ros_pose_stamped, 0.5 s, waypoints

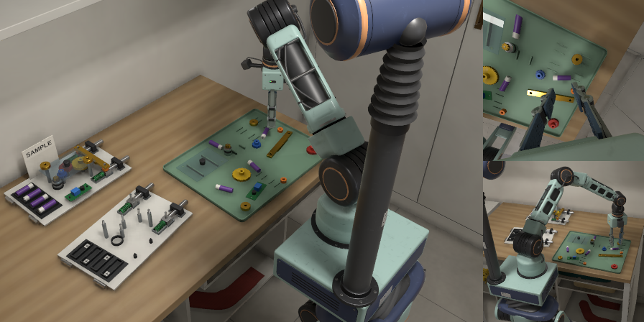R 489 -321 77, -1 0 -100, 60 -80 -1, 42. Base. Camera -357 794 1068, 50 -58 -64, -75 -66 0
pose: {position: {x: 0.4887, y: -0.3215, z: 0.0767}, orientation: {x: -0.948, y: -0.318, z: 0.004, w: 0.001}}
gripper: {position: 0.0420}
base: {forward: 0.0000, left: 0.0000, turn_left: 0.000}

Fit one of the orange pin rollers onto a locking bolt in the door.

pose: {position: {x: 0.4830, y: -0.3530, z: 0.0676}, orientation: {x: -0.952, y: -0.306, z: 0.004, w: 0.000}}
base: {forward: 0.0001, left: 0.0000, turn_left: 0.000}
